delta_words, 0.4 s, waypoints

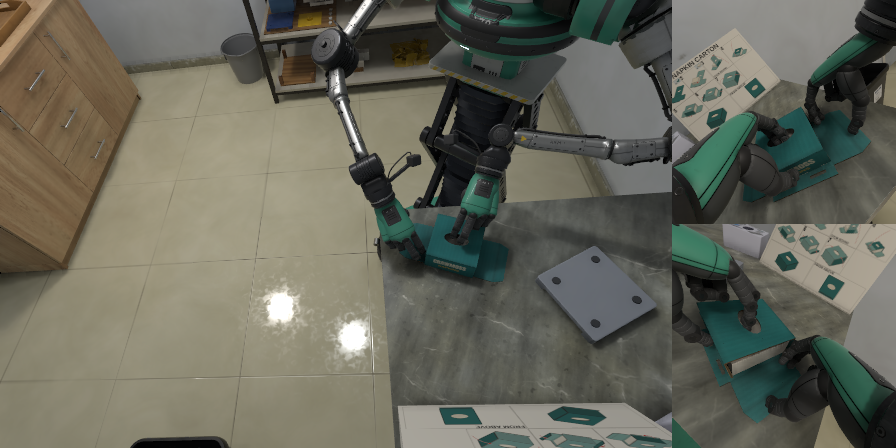R 93 816 471, 32 95 5, 25 -3 -97, 50, tips 18 16 124, 24 81 125, 7 83 124, -10 41 64, -21 39 58. L 200 783 479, -20 96 -17, 32 23 92, 41, tips 15 -21 124, 24 -74 125, 6 -80 125, -10 -43 56, -22 -42 51. Base. Camera 834, -10 83 54, 99 12 0

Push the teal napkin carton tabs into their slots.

R down 11 away 3 tipaway 1 open 4t497496500i500500500m500499502r500500500l500500500 L left 1 down 1 near 3 tipaway 0 close 10t499500500i500501500m500496500r500502505l501502505 B500500500
